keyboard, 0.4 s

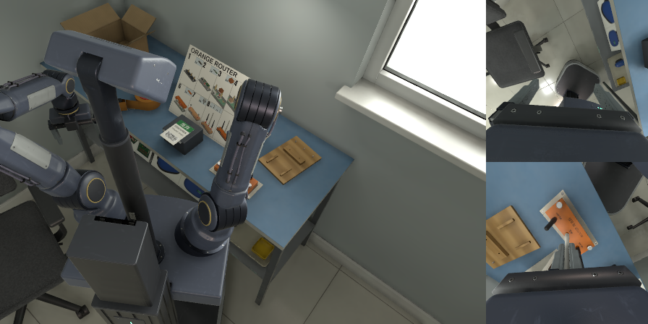R 78 993 807, 0 100 0, -94 0 -33, 8. L -458 906 776, 0 100 0, 95 0 31, 110. Base. Camera 1119, 7 79 61, 100 -8 0

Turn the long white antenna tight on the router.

R> e51 x2
